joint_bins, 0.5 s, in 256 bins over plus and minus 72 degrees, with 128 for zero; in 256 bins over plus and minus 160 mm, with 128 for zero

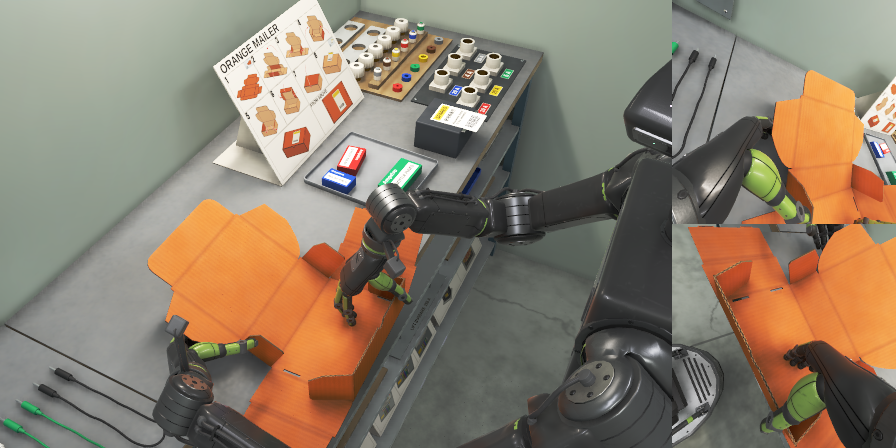R joints 41 15 -45 101 39 -106 21, 426 -57 859, -36 -21 -91, 77 48 -42, 93, tips 15 -7 124, 21 102 125, 4 99 125, -12 101 121, -28 99 105. L joints 41 24 -20 62 78 -65 33, 618 154 895, -13 -90 -41, -93 -3 36, 96, tips 15 20 119, 21 -113 120, 4 -114 121, -12 -114 118, -28 -111 97. Torso joints 425. Base. Camera 119 696 1797, 34 -66 -67, -89 -46 0

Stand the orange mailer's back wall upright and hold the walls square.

128 128 128 128 128 128 128 232 128 128 128 128 127 128 127 129 128 128 128 128 128 128 128 93 130 139 168 139 144 131 255 128 128 128 128 127 127 128 128 128 128 128 128 128 128 128 128 128 128 128
